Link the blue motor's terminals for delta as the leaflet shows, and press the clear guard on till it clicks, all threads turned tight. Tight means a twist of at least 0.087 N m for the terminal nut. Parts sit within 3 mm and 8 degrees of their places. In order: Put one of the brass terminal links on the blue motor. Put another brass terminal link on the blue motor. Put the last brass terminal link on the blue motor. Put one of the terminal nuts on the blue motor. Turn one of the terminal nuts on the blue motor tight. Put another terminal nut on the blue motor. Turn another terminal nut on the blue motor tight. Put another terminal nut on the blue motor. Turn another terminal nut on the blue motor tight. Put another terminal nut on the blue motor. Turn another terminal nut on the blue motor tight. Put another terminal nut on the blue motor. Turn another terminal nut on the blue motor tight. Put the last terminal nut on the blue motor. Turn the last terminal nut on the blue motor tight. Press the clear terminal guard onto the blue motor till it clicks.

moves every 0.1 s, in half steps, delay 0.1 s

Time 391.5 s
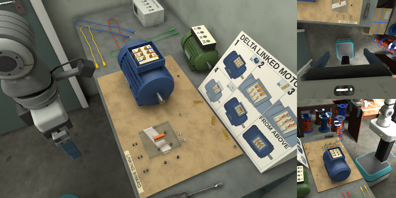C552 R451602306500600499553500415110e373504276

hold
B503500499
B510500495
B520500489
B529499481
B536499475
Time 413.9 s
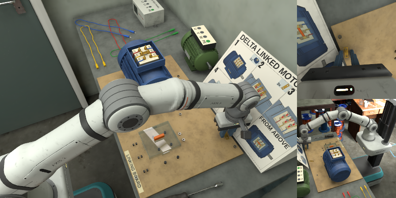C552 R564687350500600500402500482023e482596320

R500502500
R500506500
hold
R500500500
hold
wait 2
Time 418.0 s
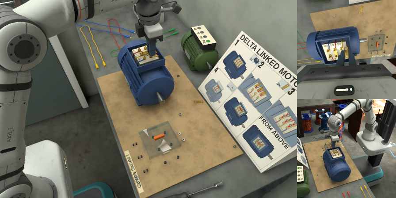C552 R495627402500600500537500407012e435558331

R485510511
R492510505
R498506502500500502500
hold
hold
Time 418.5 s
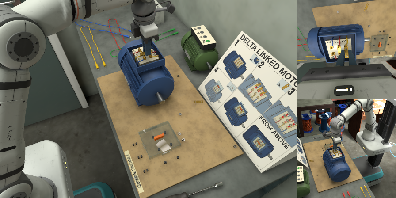C552 R492629404500600500540500408012e434558333

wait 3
R500502500
R500506500
R500510500
R500510500
R500510500
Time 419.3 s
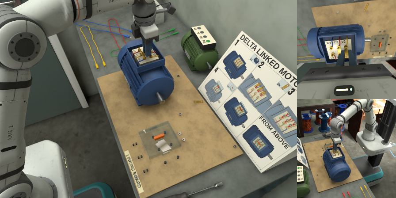C552 R492630404500600500540500408012e434558333

R500512500
R500512498
R500508498
R500506498500498498500
R500506500
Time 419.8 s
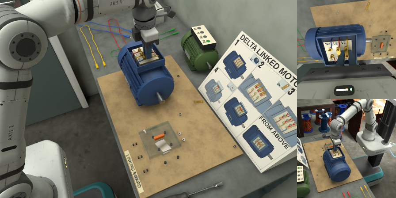C552 R492633404500600500540500408012e434558333

R500504498500500500500
R500504498
hold
hold
R500500500500500500500
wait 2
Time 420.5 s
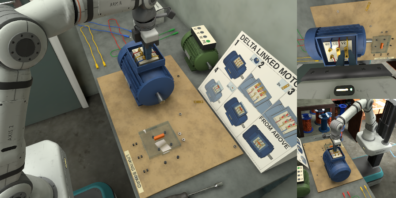C552 R492634404500600501540501408012e434558333

hold
R500500500500500500510
R500500500500500500505
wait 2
R500494500
R500480498
R502464498
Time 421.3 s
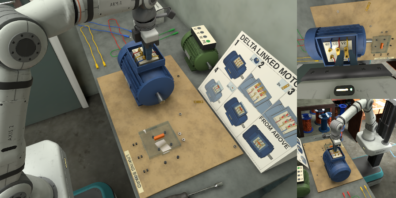C552 R492633404500600500540500408017e434558333

R510450497500494500500
R516452495498492500500
R512472495
hold
hold
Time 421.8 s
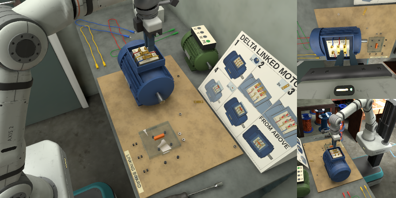C552 R494623403500600500543500410017e435558332

R539502491500486500533
R581504480500472500500
R600522475500466500500
R598536475500464498500
R596544475500464498500
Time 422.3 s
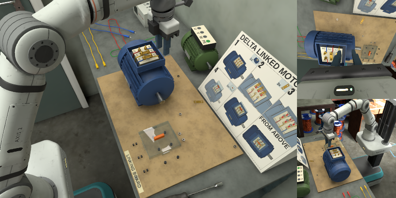C552 R508625400500600500558500419037e443563334

R598548473500464500500
R594552473500462500500
R589560478500462498500
R575574481502464498500
R559588486502464498500
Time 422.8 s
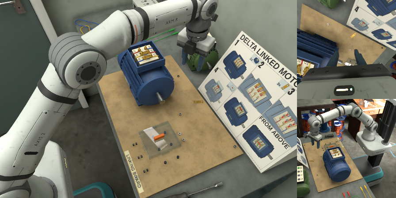C552 R536641392500600500585500447050e463581337

R539598489500464498500
R522604494500464498500
R510598497500464498500
R504586500500464498500
R498572500500466500500
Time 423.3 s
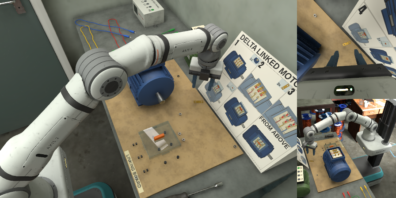C552 R544668390500600500598500479050e470591339

R498558500500470500500
R500542500500480498500
R500530500500490498500
R500516500500496500500
R500508500
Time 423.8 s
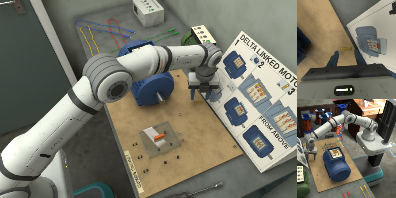C552 R544681390500600500600500499050e471594340

hold
hold
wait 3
R498502500
R498506500
R500508500500498500500
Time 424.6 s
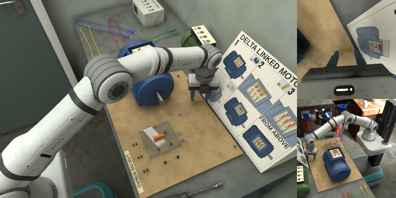C552 R544682390500600500600500499050e471594340

R500508500
R500508500
R500508500
R500508498
R500508498
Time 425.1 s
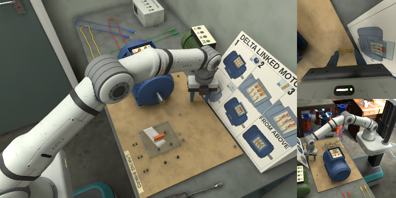C552 R544685390500600500600500500050e472595340

R500508500
R498508500
R498506500
R500504500
R500504500
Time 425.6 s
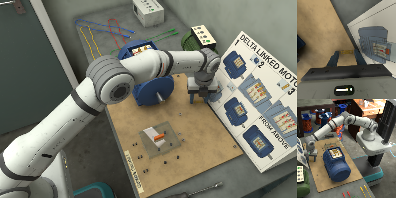C552 R544687390500600500600500500050e472596341

R500504500
R500506500
R500500500
hold
hold
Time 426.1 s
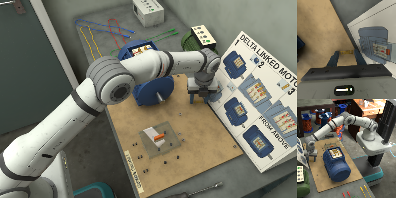C552 R544687390500600500600500500050e472596341

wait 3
R500500500500500500460
R500500500500500500460
R500500500500500500460
R500500500500500500460
R500500500500500500490
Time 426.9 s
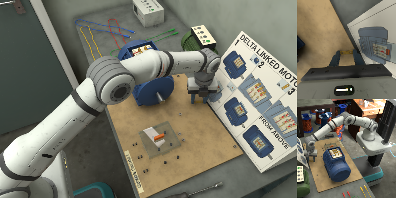C552 R544687390500600500600500500040e472596341

R500500500500500500490
R500500500500500500490
R500492500
R500480498
R498462498
R498446500
R500430502500496500500
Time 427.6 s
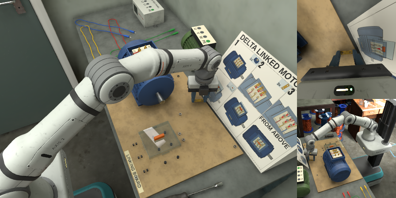C552 R544683390500600500600500500039e472594340

R500416500500492500500
R500406498500490500500
R500400500500490500500
R498400500500488500500
R496400500500488500500
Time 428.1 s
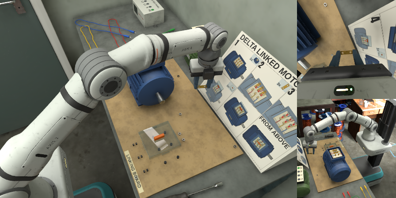C552 R544657390500600500600500508039e468587338

R488400505500490500500
R475406510500490500500
R453418519500488500500
R434434529500488500500
R418456536500488502500
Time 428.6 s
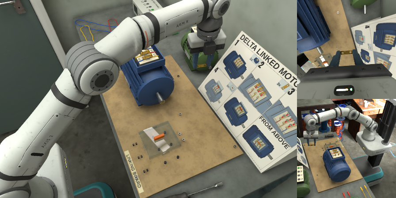C552 R536632394500600500598499519039e461579338

R410476538500490502500
R408486539500490500500
R409490541500488500500
R407492541500488500500
R407492541500490500500
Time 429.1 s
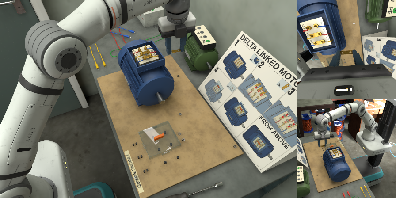C552 R515627403500600500596500528039e448569338

R412492538500490502500
R422496534500488502500
R438504528500490502500
R447506522500492500500
R463512517
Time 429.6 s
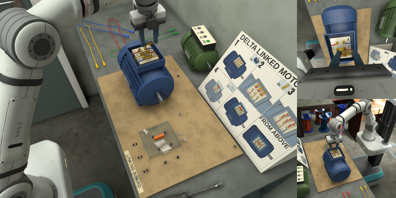C552 R492626413500600500593500538039e436563339

R477514510500498500500
R488512505
R496508502
R498504502
hold
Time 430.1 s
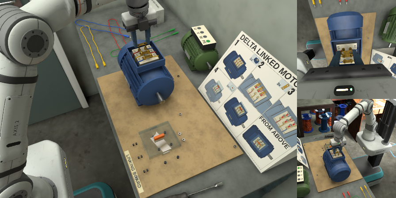C552 R486629416500600500592500540039e434562340

hold
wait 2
R500500498
R502504498
R502508498
R502512500
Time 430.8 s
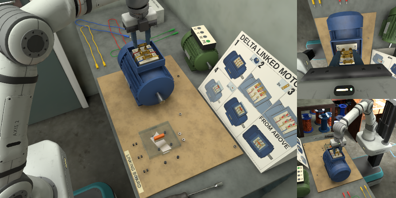C552 R487630416500600500592500540039e434562340

R502510500
R500510500
R500510498
R500508498
R500506498
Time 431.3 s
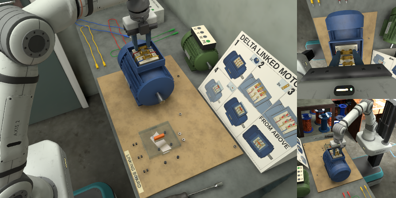C552 R487633416500600500592500540039e434562340

R500506500
R500506500
R500506500
hold
hold
R500502498500500500510
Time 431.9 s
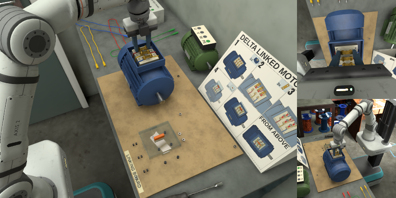C552 R487634416500600500592500540039e434563340

R500502498500500500506
hold
hold
hold
hold
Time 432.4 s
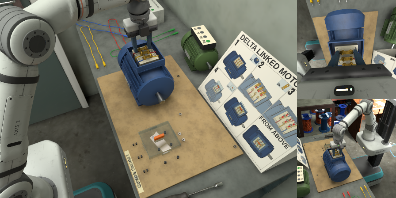C552 R487634416500600500592500540045e434563340

R500494500
R500478500
R504464496
R515462481500498500500
R532470466500496500500
R549484448500492500500
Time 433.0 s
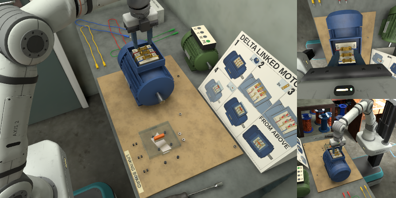C552 R488628414500600500591500540045e434562339

R560496436500488500500
R565504427500486500500
R567506425500484500500
R567508423500484500500
R567514425500484498500
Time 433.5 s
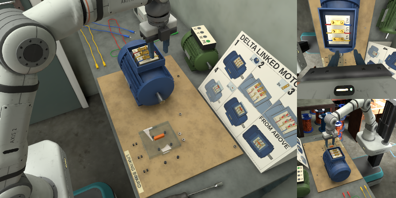C552 R506627395499600501585500552045e441559329

R565524427498486498500
R561540434498486500500
R550560446500484500500
R537578459500484498500
R520592477500486498500
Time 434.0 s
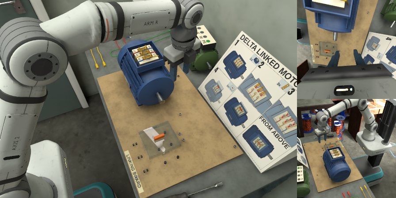C552 R521636378499600500578500563045e447561324

R509600489500486498500
R504600498500484498500
R500596500500484500500
R500590500500484500500
R500580498500486500500
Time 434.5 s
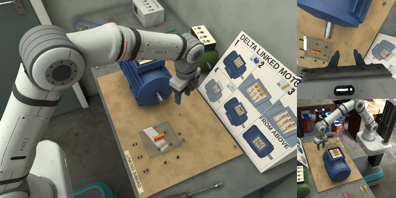C552 R523665375499600500567500575045e455568328

R500564500500488498500
R500550500500490498500
R498536500500494500500
R498524500500498500500
R500514500
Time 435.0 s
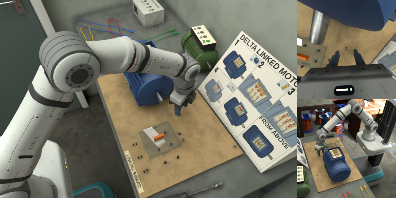C552 R523680375500600500560500580045e458572330

R500506500
R500502500
hold
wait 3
R500500500500500500475
R500504500
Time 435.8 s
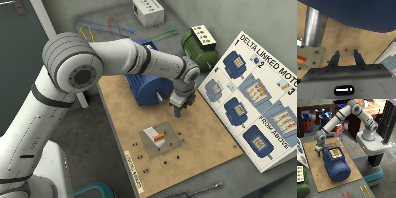C552 R523682375500600500559500580045e459573331

R498510498500502500500
R498512498
R498510498500502500500
R500510500
R500510500
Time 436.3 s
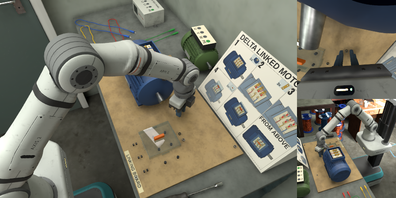C552 R523684374500600500561500580020e460574331

R500510500
R498508498
R500506500
R500504500
R500504500
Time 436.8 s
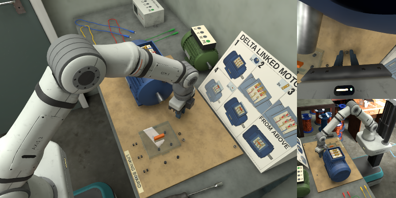C552 R523687374500600500561500580020e460575332

R500504500
R500506500
R500500500
hold
hold
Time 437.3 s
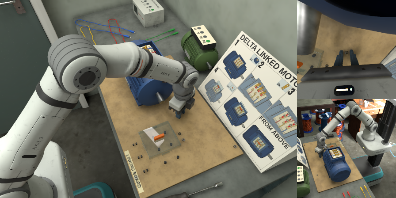C552 R523687374500600500561500580020e460575332

hold
hold
hold
R500500500500500500480
hold
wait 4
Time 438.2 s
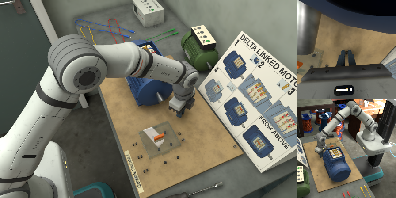C552 R523687374500600500561500580009e461575332

R500496500
R500486500
R500470500
R498452500500494500500
R498436500500486500500
R500418500500478500500
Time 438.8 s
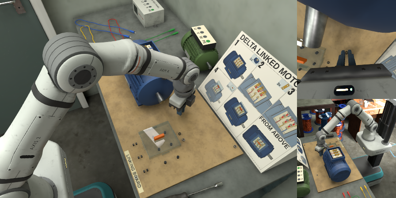C552 R523681374500600500559500581009e458572330

R498406500500468500500
R494396502500462500500
R489394509500460500500
R479398520500460500500
R466406532500458500500
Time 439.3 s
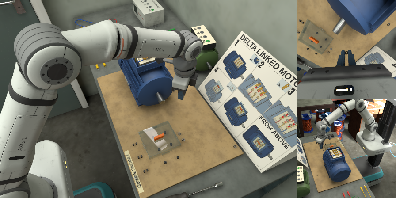C552 R522655375500600500533500595009e450563326

R451416544500458500500
R440428552498460502500
R434440561500460502500
R432448565500458500500
R430448565500458500500
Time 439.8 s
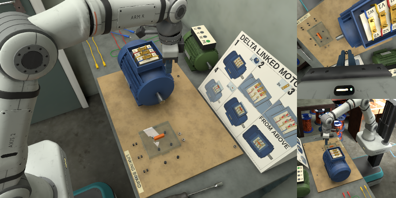C552 R507632390500600500490500599009e439558328

R430452563500460500500
R434466559500460502500
R442484552500460502500
R457506541502464500500
R470524528502470500500
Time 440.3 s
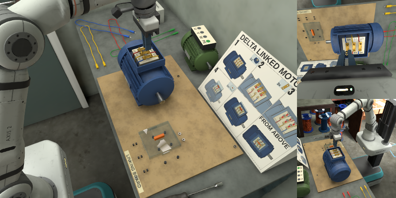C552 R491623405500600499456501590009e433558333

R483528515500480500500
R494524506500490500500
R500516502
R500508500
hold
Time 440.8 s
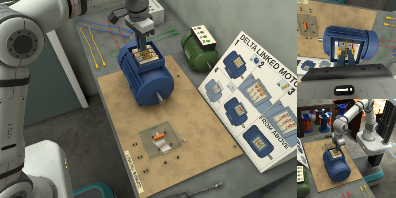C552 R487629409500600500442500581009e432558335

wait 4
R500500498
R500504500
R500508500
R500510502
R500508500
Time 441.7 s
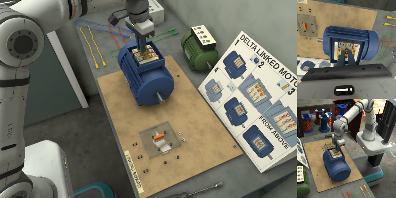C552 R487630409500600500442500581009e432558335

R498508500
R500506500
R500506500
R500504500
R500504498
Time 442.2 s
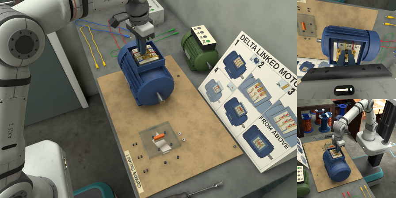C552 R487632409500600500442500581009e432559335

R500504498
R500500500
R500500498
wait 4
R500500498500548502500
R500500498500598502500
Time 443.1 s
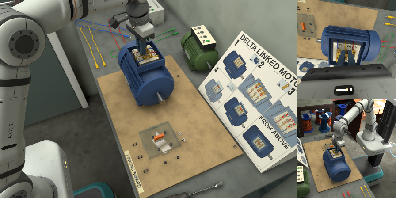C552 R487633409500600500446500584009e432559335

R500500498500614502500
R500500498498614502500
R500500498498616502500
R500500500500616500500
R500500500500616500500
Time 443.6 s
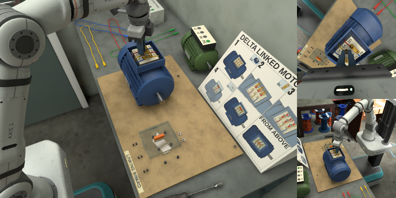C552 R487633409499600500539500592009e432559335

R500500500500616502500
R500500500500616502500
R500500500500616502500
R500500500500616500500
R500500500500616500500
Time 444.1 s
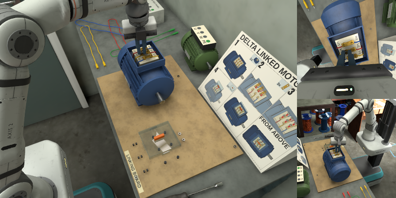C552 R486633409500600500600500507009e432558335

R502500500500616502500
R502500500500616502500
R502500500500616500500
R502500500500616500500
R502500500500616500500
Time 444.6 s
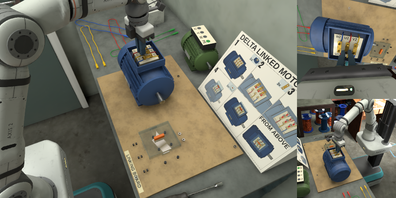C552 R486633409500600500552500414009e432559335

R502500500500616502500
R502500500500616502500
R502500498500616500500
R502500498500616500500
R502500498500616500500
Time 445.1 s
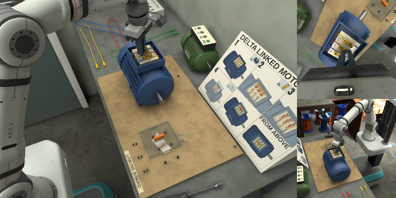C552 R486633409500600500438500421009e432559335

R502500498500616500500
R502500498500616500500
R502500498500616502500
R502500498500608502500
R502500498498566500500
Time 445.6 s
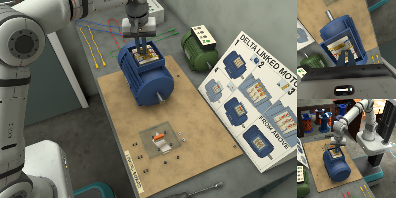C552 R486633409500600500400500509009e432559335

R500500498498522500500
hold
R500500498500500500500
R500500498500500500510
R500500498500500500505
hold
